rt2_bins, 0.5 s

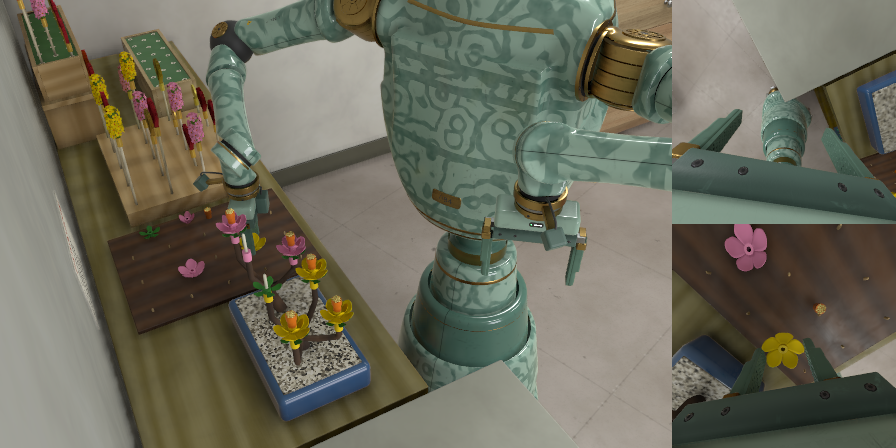R 339 -336 84, 0 0 -100, -80 -60 0, 52. L 294 222 261, 0 0 -100, 41 -91 0, 110. Base. Camera 1011 473 949, -59 -51 -63, -62 79 -6

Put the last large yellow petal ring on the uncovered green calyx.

0 124 161 210 128 128 152 141 128 128 128 128 128 128 0 128 128 128
